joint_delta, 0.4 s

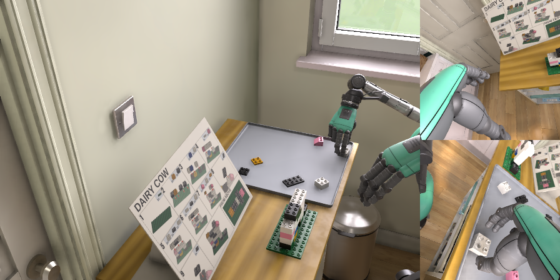R joints -42 47 81 111 111 -103 -70, 242 -510 39, 1 0 -100, 54 84 0, 51, tips 15 14 124, 23 80 125, 6 80 125, -10 41 66, -21 39 60. L joints 148 43 -70 116 106 -110 76, 349 95 347, 0 0 -100, -100 0 0, 96, tips 15 12 123, 21 -106 124, 4 -106 125, -13 -107 122, -28 -104 102. Torso joints 160. Base. Camera 691 751 909, 1 -84 -54, -100 2 -5

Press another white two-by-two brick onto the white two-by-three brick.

R502489479501486514484486t500507500i500492500m501492500r500500500l500500500 B500500500
